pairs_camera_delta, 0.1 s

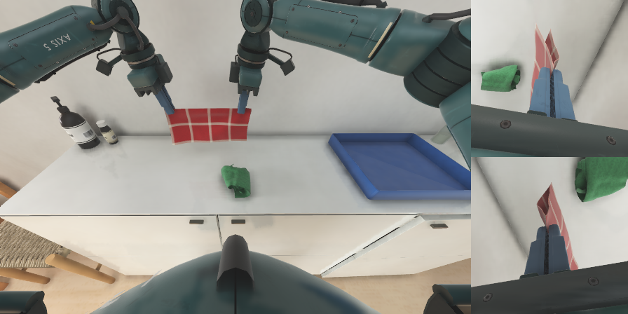R 17 -141 453, -15 61 78, -1 79 -62, 2. L -188 -138 450, 15 61 78, 0 -79 62, 2. Base. Head 0 43. Camera 439, 0 -73 -68

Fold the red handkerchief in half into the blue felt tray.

R: position x=+0 y=+0 z=+0 grip=-2 | L: position x=+0 y=+0 z=+0 rotation rx=+0.0 ry=+0.0 rz=+0.0 grip=+3 | base forward=+0 left=-19 turn_left=+0.0
